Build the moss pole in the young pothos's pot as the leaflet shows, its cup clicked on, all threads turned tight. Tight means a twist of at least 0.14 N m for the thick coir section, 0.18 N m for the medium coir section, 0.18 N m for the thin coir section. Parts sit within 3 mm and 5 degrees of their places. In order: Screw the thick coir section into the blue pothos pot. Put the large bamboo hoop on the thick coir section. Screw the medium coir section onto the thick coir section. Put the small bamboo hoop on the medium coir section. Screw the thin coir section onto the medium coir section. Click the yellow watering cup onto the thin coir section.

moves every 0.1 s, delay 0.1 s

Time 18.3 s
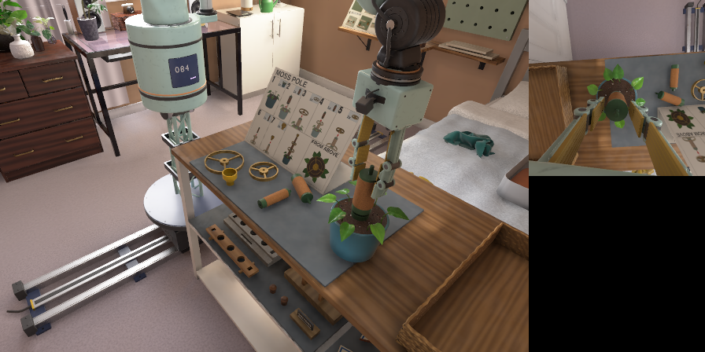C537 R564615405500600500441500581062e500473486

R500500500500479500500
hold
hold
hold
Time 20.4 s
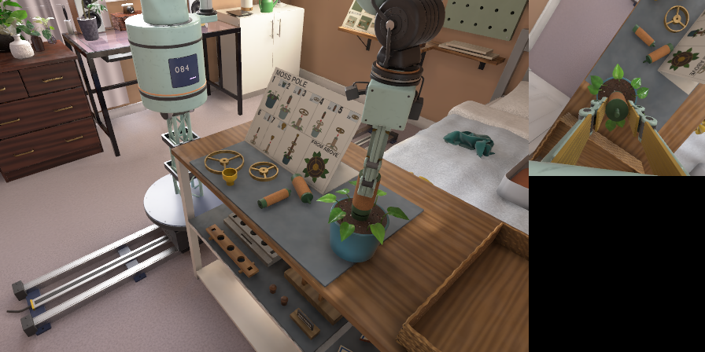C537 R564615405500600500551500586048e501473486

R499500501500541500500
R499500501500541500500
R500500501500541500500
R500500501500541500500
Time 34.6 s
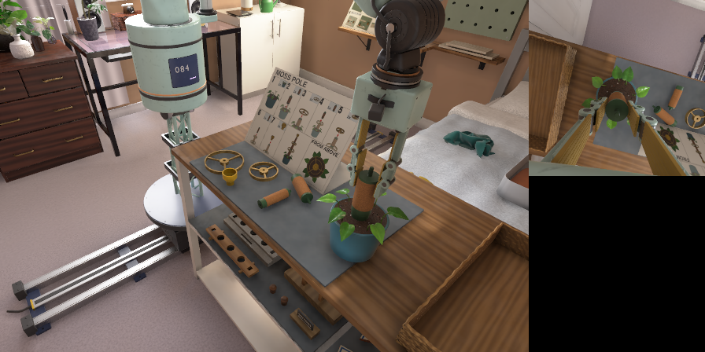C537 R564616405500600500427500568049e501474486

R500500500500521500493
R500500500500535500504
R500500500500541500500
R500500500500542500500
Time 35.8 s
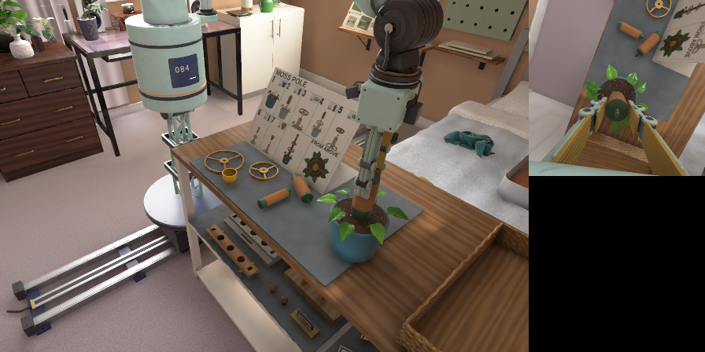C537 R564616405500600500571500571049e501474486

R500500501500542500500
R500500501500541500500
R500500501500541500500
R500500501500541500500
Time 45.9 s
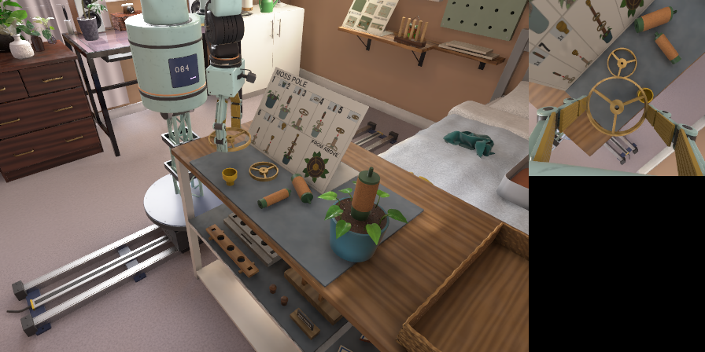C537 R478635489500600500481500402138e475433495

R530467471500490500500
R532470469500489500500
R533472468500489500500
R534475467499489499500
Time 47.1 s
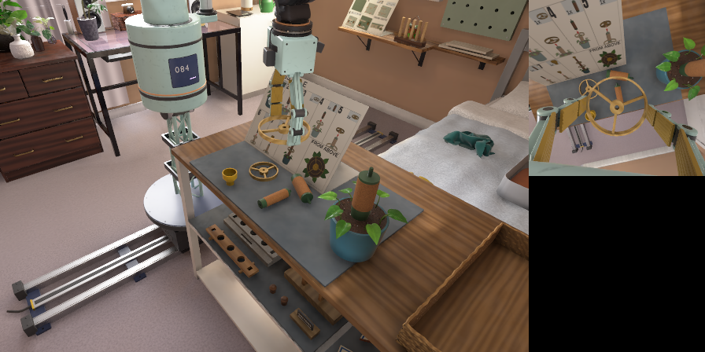C537 R521605447499600502532502405138e480427504

R537486464498489498500
R537487464498489499500
R536487464499489499500
R537489464499490499500
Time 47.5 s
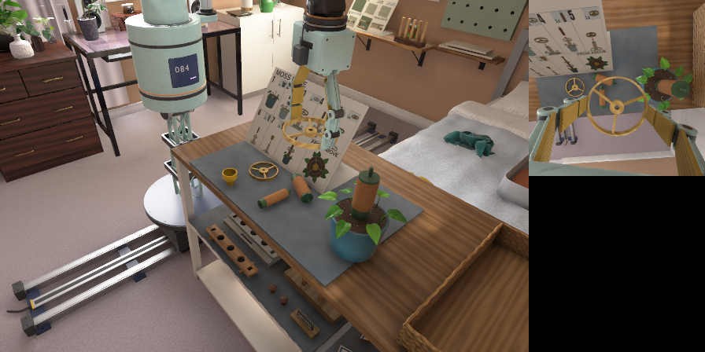C537 R536599432498600501548502412138e485435501

R538490464499490498500
R538492464498490498500
R537494464498491498500
R537497464498492498500
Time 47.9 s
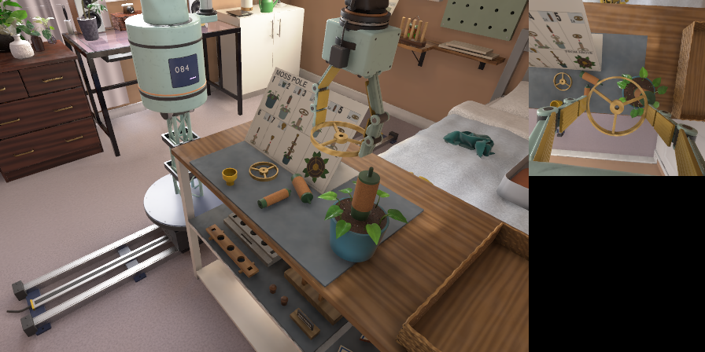C537 R552594417499600502560502420138e492448495

R535503466498493498500
R527513473498495498500
R518520483498497498500
R508519491
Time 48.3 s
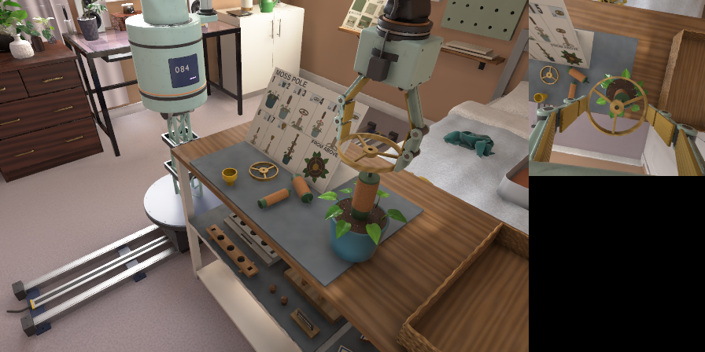C537 R563598406499600502566502425138e498465489

R503513497
R499507500498500499500
hold
hold
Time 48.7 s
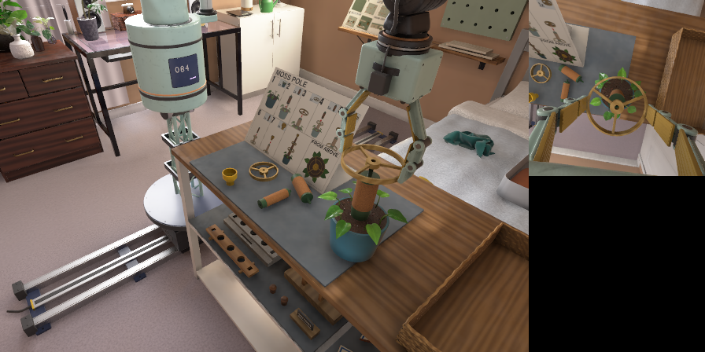C537 R564601405500600500567500426138e498465489

hold
R500501500
R500503500
R501505500
R501506500
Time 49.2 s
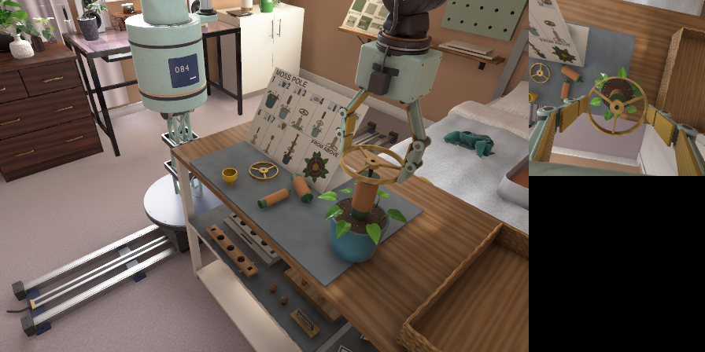C537 R564602405500600500567500425138e499466488

R500506501
R500506501
R500506500
R500506500
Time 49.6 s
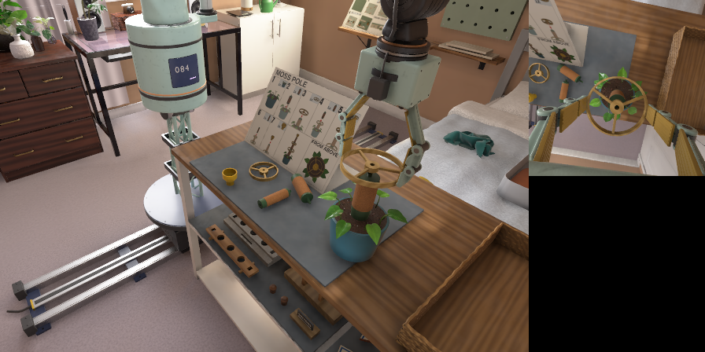C537 R564605405500600500567500425138e499467488

R500505500
R500505500
R500505500
R500506500
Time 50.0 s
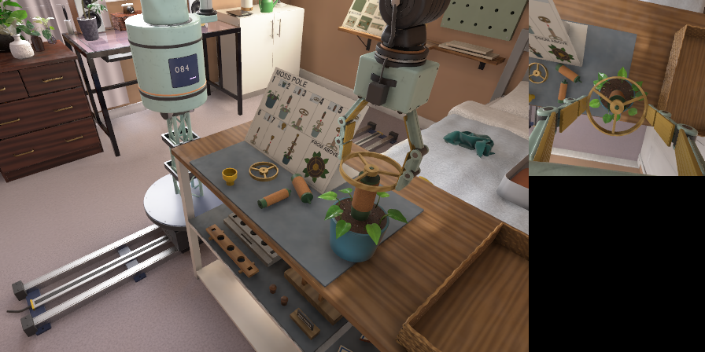C537 R564607405500600500567500425138e500468487

R500505500
R500505500
R500504500
hold
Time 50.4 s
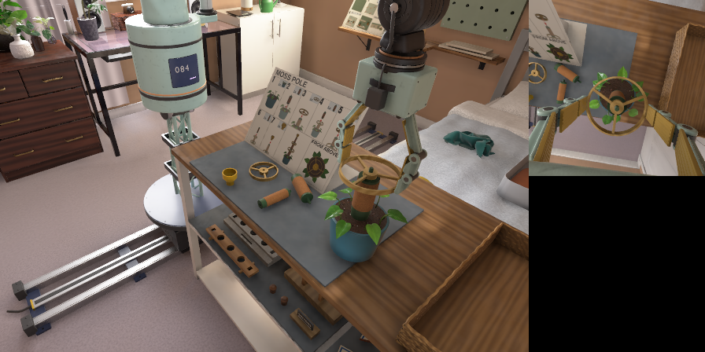C537 R564609405500600500567500425138e500469487

R500500500
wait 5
R500500500500500500522
hold
hold
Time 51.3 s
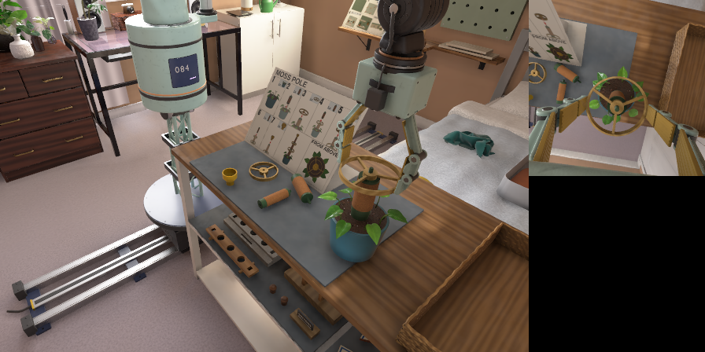C537 R564609405500600500567500425151e500469487

hold
hold
hold
R500497500500499500500
R500488500501496500500
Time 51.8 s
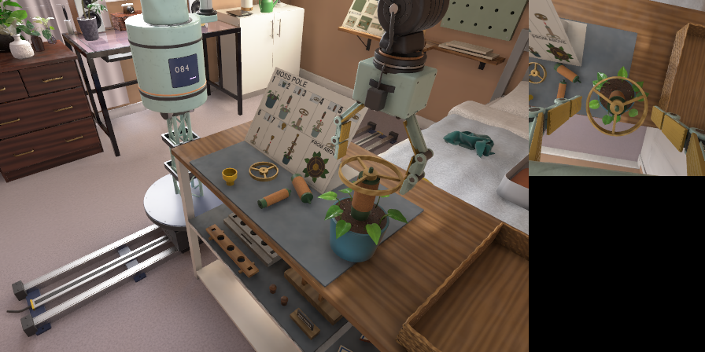C537 R564609405500600500567500426160e500469487

R498480503501490501495
R494474510501479502500
R490476518502469502479
R487483522503465502500
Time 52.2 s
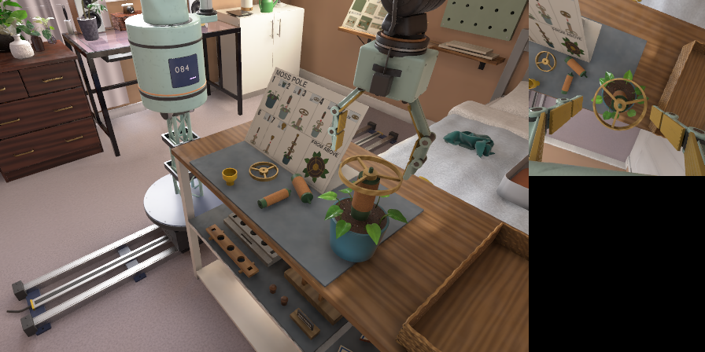C537 R562599409498600501585502448144e498461491

R485492524503465503480
R485498524504465503500
R485500524505465503480
R486501522505465502500
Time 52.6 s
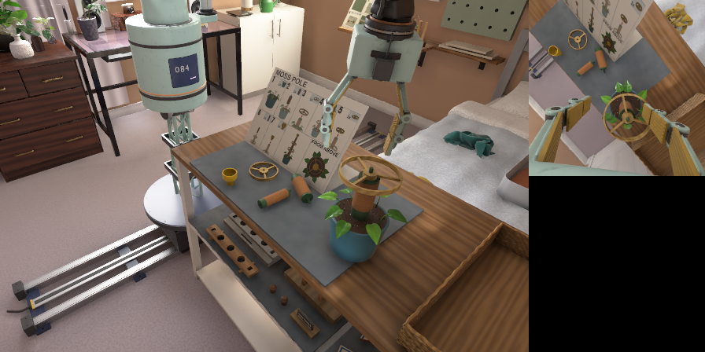C537 R556597419495600503600505498116e496452495

R487503522505465502482
R488504522505465502500
R488505520506465502484
R487505520506465502500
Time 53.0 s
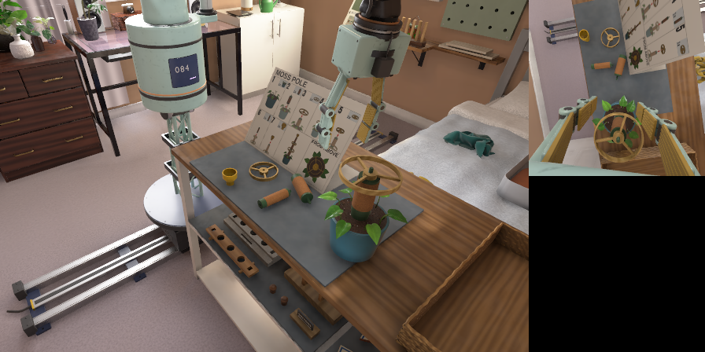C537 R550599428491599505587505549089e496448498

R488506519506466501485
R489507519507466501500
R490508519507465501485
R490509518507465500500
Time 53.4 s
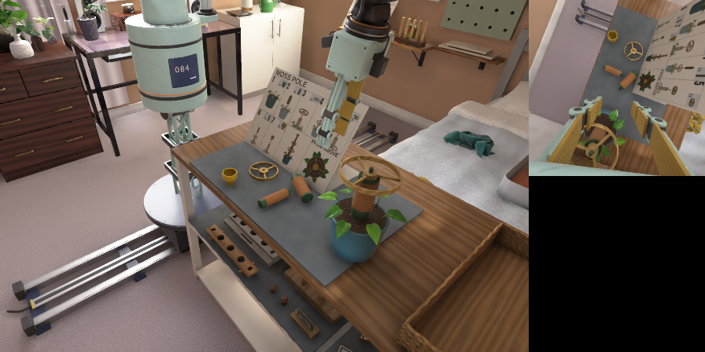C537 R546602436487599508551500586065e496446500

R491510519507466500486
R492511517508466500500
R493514517508465500500
R494515515508466499500
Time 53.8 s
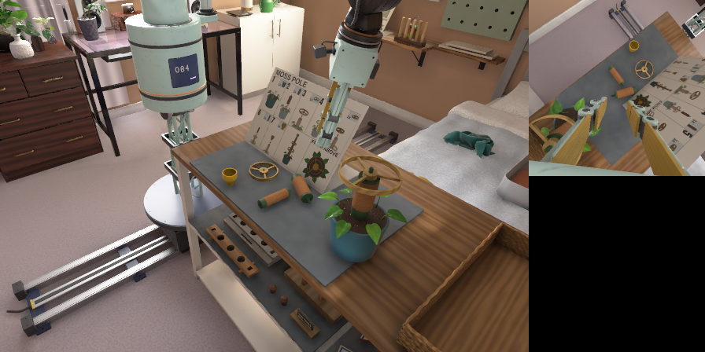C537 R542607444483598510501490599051e498446501

R496517514509466499500
R498520511509466499500
R500522509509466498500
R502522507509466498500
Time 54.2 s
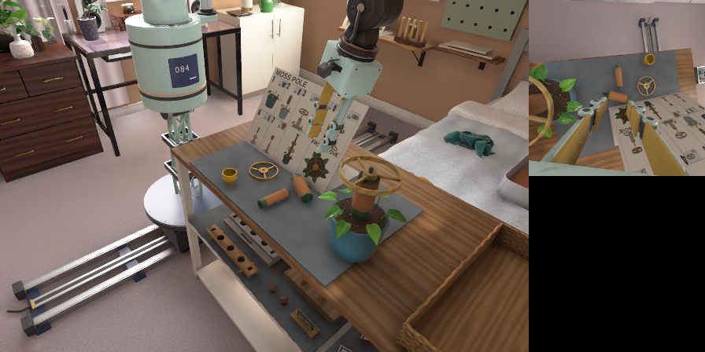C537 R541615449479597513452478585051e502451500

R503523505509466497500
R504526504510466497500
R503526504510466497500
R502527504510467497500
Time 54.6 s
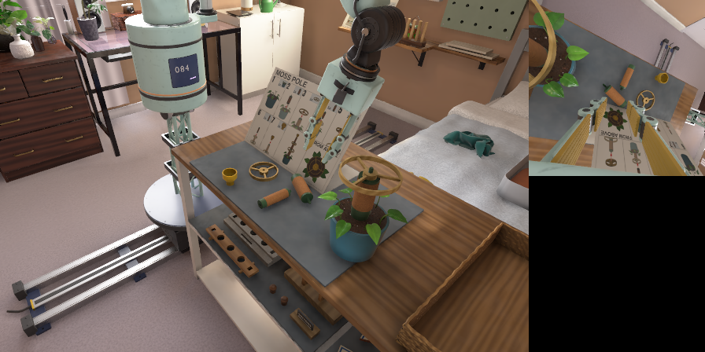C537 R542625451476596516417471547051e507461498

R502528504510467496500
R499530505510467496500
R497531506510468496500
R495530505509471496500
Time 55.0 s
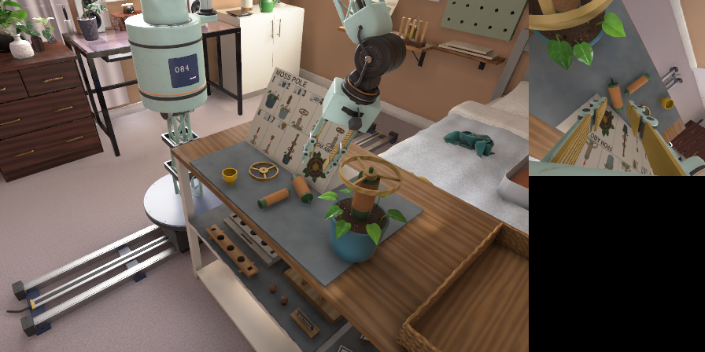C537 R542638453472594518404472497051e511472495

R494526505508478497500
R495520504504488498500
R497513503
R498505501
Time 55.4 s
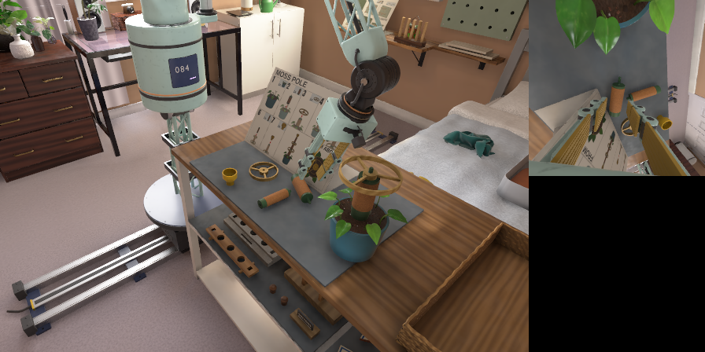C537 R540647454470593519406475475051e513478494

R499501500500500499500
hold
hold
R499506502
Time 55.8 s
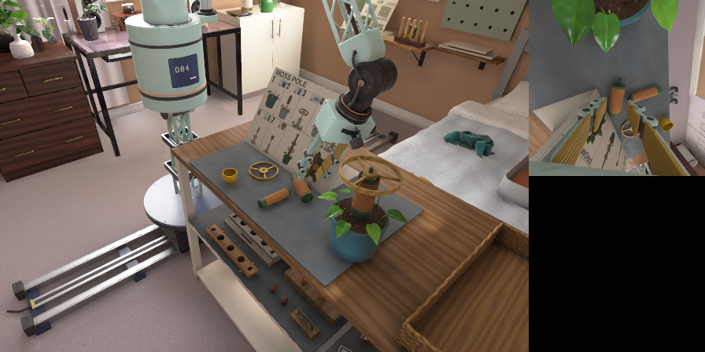C537 R540647454471594519406476475051e512478494

R497513503
R494519505
R493522505
R493522505
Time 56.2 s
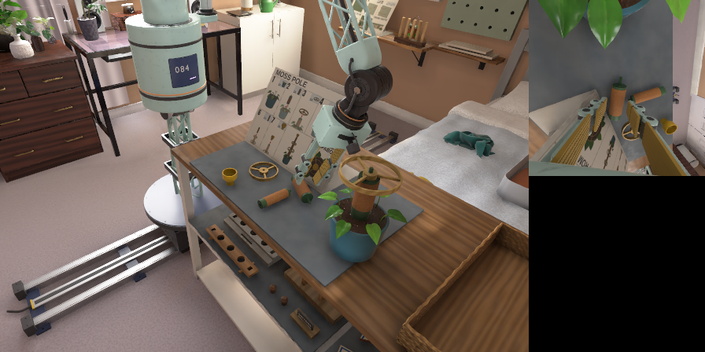C537 R538654456471594520406476475051e513482492

R494520504
R495514503
R497509502
R499504501
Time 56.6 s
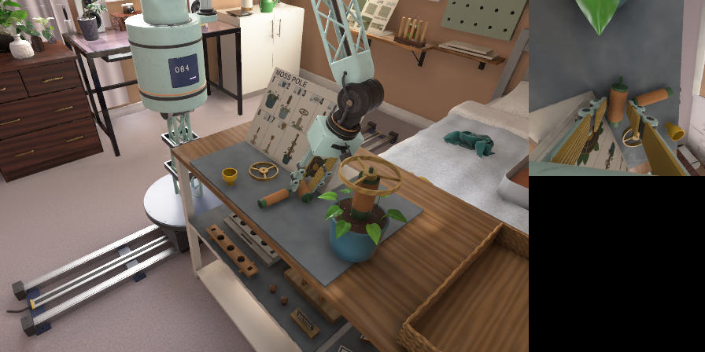C537 R536661457471594520406476475051e514486491

hold
hold
R500500500500500500476
R500500500
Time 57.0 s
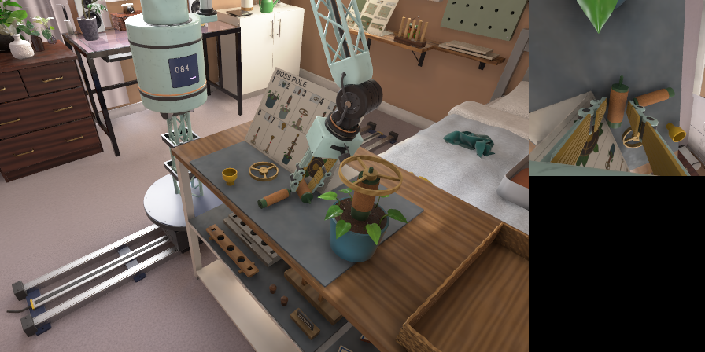C537 R536661458471594519406476475051e514486491

hold
hold
hold
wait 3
R500490500499500500500
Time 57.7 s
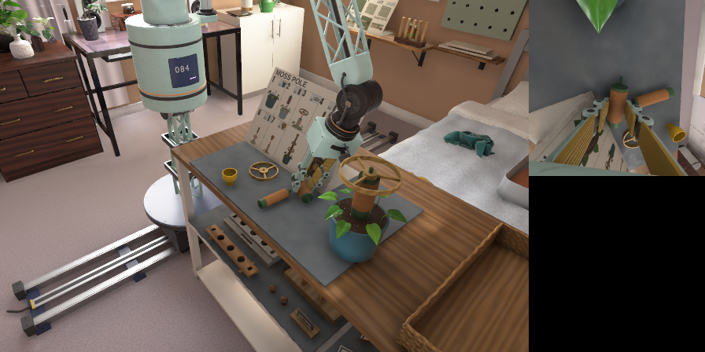C537 R536661458471594520406476475038e514486491

R500479499498500499500
R501464498493499498500
R502455497488499496500
R504449495485499495500
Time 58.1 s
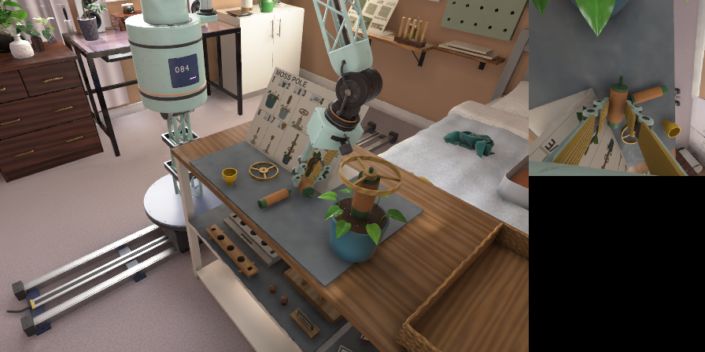C537 R536651457474596513406477476038e511470497

R505449492483499495500
R506454489483498495500
R507457488483498495500
R507461487483499496500
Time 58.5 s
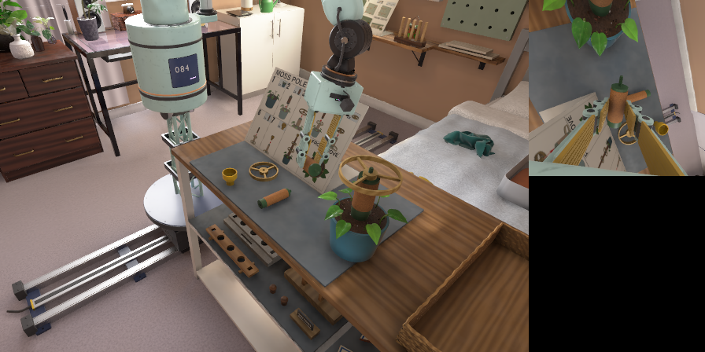C537 R538630453483598488404481479038e506446509

R508465487484499496500
R509470487485499496500
R508473487485499496500
R508476487486499496500
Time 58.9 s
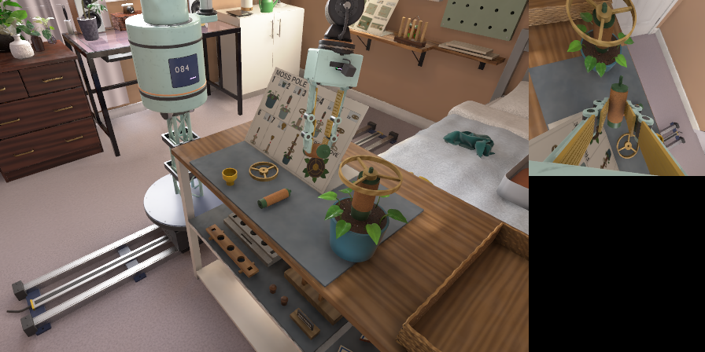C537 R541616448490594467403484482038e504435518

R508477487486499496500
R508477486486499496500
R509476485486499496500
R510475483485499495500
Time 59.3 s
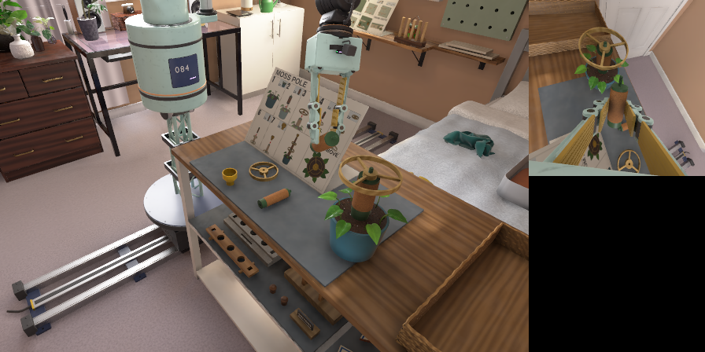C537 R544606442497587450402487483038e503430523

R512474480483499495500
R513472478482499494500
R514471477481499494500
R515471474480499494500
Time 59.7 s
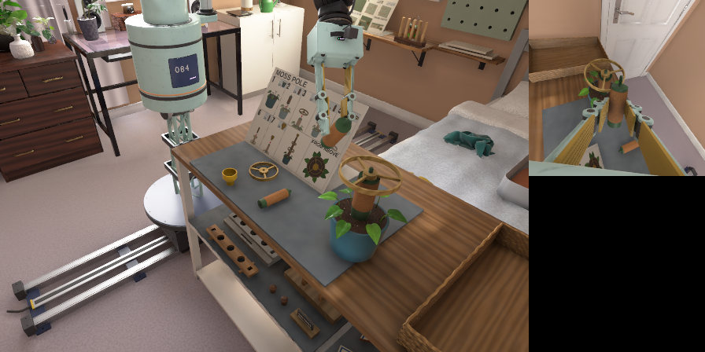C537 R549595434504573432402491484038e504428526

R516470472480498494500
R518470470480498493500
R520472468480498493500
R521484465480498493500
